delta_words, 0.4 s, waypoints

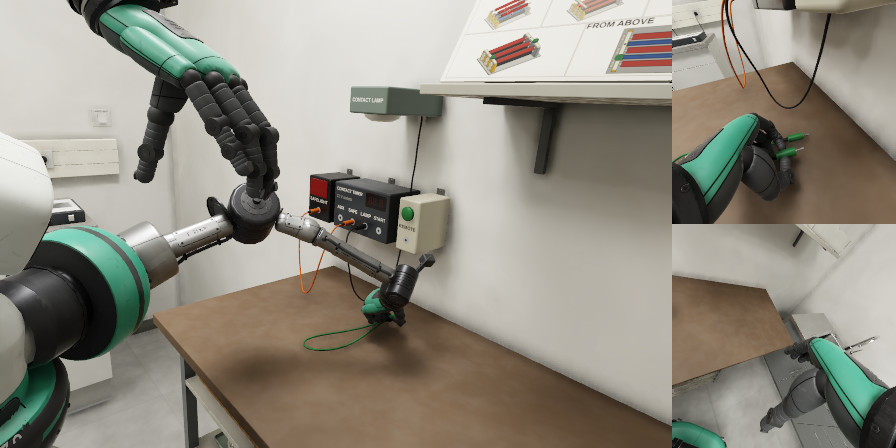R -114 68 379, 0 100 0, 98 0 -21, 96, tips 15 -12 123, 21 106 124, 4 106 125, -13 107 122, -28 104 102. L 161 508 948, 36 88 32, 65 1 -76, 2, tips 18 -33 107, 19 -57 108, 7 -44 68, -10 -40 60, -21 -40 54. Base. Camera 531, 1 27 96, 100 -5 0

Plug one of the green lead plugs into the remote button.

R right 0 L up 13 tipaway 0 close 2t501497498i501503498m500500498r500499498l500499499 B500500500
